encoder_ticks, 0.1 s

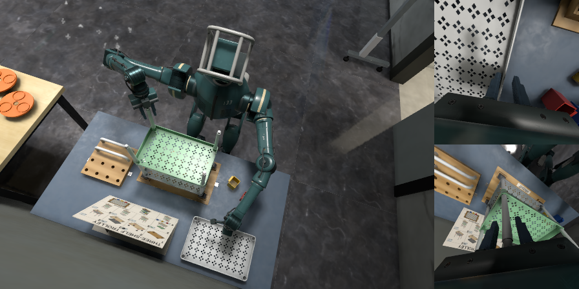R joints 144 71 -98 121 126 -101 12, 311 -260 1058, 18 18 -97, -71 71 0, 36. L joints 89 21 -118 42 -68 71 -73, 624 256 708, 0 -1 -100, -100 1 0, 26. Torso joints 246. Base. Camera 763 111 1949, -42 -3 -91, -30 95 10
3686,2855,932,3428,3485,894,2190,36,3062,2287,704,2522,1273,2854,1214,26,246,0,0,2048

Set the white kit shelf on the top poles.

3691,2844,940,3411,3494,882,2190,36,3062,2287,704,2523,1273,2854,1213,26,246,0,0,2048
